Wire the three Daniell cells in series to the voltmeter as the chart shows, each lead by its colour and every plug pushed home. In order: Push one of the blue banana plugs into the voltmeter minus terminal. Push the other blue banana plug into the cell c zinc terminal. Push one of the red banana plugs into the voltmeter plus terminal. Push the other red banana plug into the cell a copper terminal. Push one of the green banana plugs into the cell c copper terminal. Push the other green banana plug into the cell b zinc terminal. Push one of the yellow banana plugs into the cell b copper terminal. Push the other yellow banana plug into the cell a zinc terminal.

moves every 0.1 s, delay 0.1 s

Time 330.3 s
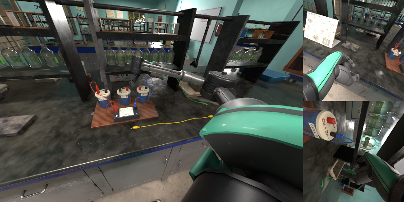C536 R515563397585548522474501597002t517533625i516556626m507544565r490542558l479541553e560542333 L375564256541570558582500443016t515475624i515431626m506456574r490460566l478461560e411589163 E459533

hold
hold
hold
B502503500
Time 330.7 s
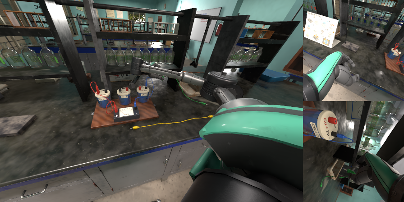C536 R515563396585547523474500596002t517533625i516556626m507544566r490542558l479541553e561542333 L375564256541570558582500443016t515475624i515431626m506456574r490460566l478461560e411589163 E459533

B507514500
B514528500
B519540500
B521543500
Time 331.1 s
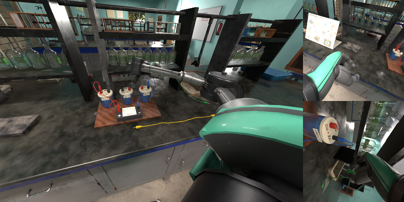C536 R515563396585547523474500597002t517533625i516556626m507544566r490542558l479541553e561542333 L375563256540571558582501443016t515475624i515431626m506456574r490460566l478461560e411589163 E459533

B519539499
B514527499
Rt499505498m500500501r500500501l500499501
R509502503
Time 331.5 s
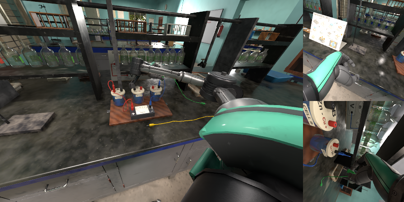C536 R516562397586546523474500596002t517533625i516556626m507544566r490542558l479541553e563542334 L376565256541570558582500443016t515475624i515431626m506456574r490460566l478461560e414589164 E459533

hold
hold
hold
hold
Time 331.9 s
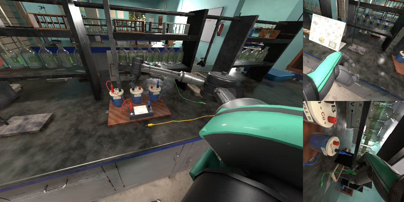C536 R515563397585547523474500597002t516533624i516556626m507544567r490542559l478540554e560542333 L375563256540571558582500443016t515475624i515431626m506456574r490460566l478461560e411589163 E459533

hold
hold
hold
hold
